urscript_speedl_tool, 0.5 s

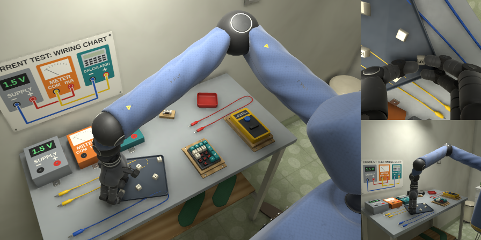R -202 938 529, -1 100 0, -34 0 -94, 6, tips 0 -16 159, 15 15 160, -15 10 160. Camera 954, 0 74 68, 100 -1 0

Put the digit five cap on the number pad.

speedl(in_tool([0.000, 0.000, 0.000, 0.00, 0.00, 0.00]), a=5)
rq_move(255)
set_thumb([0.000, 0.009, -0.001])
set_index([0.000, -0.005, -0.002])
set_middle([0.000, 0.001, -0.002])
